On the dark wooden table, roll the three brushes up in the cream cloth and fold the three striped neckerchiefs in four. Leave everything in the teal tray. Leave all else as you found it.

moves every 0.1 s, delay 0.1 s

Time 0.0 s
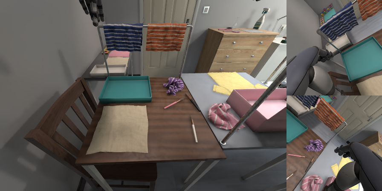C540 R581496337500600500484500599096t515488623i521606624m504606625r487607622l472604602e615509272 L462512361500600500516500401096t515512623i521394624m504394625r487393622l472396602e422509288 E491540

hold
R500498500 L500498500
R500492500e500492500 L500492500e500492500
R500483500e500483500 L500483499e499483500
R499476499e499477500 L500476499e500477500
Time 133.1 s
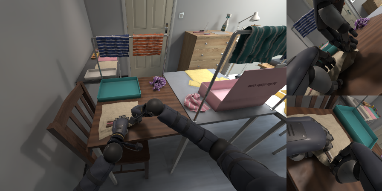C540 R491631348498600502438497578000t518550619i516561625m505542623r488548622l472549609e576612298 L475639347501582557498558418031t515476624i521430625m504430625r487429621l472428609e426636238 E491540

hold
hold
L497499501t500502500i500498500m500498500r500499500l500498500
L495499501t500504500i500496500m500496500r500497500l500496500
L494498501m500497500
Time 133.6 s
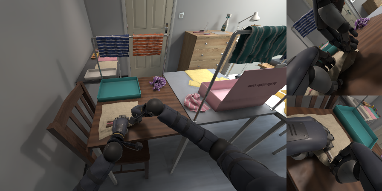C540 R491631348498600502438497578000t518550619i516561625m505542623r488548622l472549609e576612298 L474639347501582558498558418032t515477624i521430625m504429625r487429621l472427609e426636238 E491540

L494498501t500504500i500496500m500497500r500496500l500496500
L494498502i500498500m500498500
L494499501
L492500500e490497500
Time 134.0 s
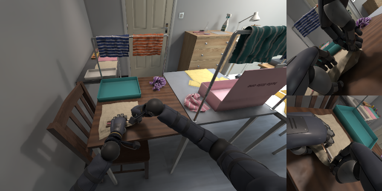C540 R491631348498600502438497578000t518550619i516561625m505542623r488548622l472549609e576612298 L472638348501582558498558418041t515481624i521425625m504425625r487424621l472422609e424636238 E491540

L489500499
L488499498
L489500498
L489500498
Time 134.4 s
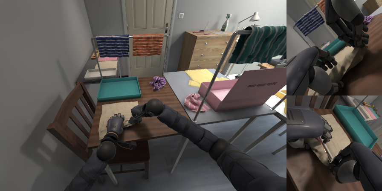C540 R491631348498600502438497578000t518550619i516561625m505542623r488548622l472549609e576612298 L468638348501582558498558418042t515482624i521425625m504425625r487424621l472422609e420635238 E491540

L488500498
L489500498
L490500498
L494500499
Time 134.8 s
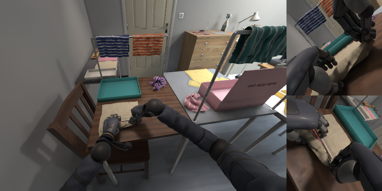C540 R491631348498600502438497578000t518550619i516561625m505542623r488548622l472549609e576612298 L463638347501582558498558418042t515482624i521425625m504425625r487424621l472422609e416634236 E491540

hold
L499500500
hold
hold
hold
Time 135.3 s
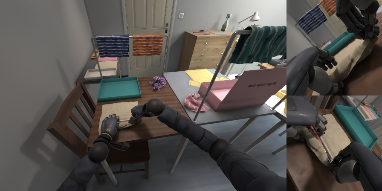C540 R491631348498600502438497578000t518550619i516561625m505542623r488548622l472549609e576612298 L461638347501582558498558418042t515482624i521425625m504425625r487424621l472422609e415633235 E491540

L496500499
L491500499
L489499499
L489499499
L489500498
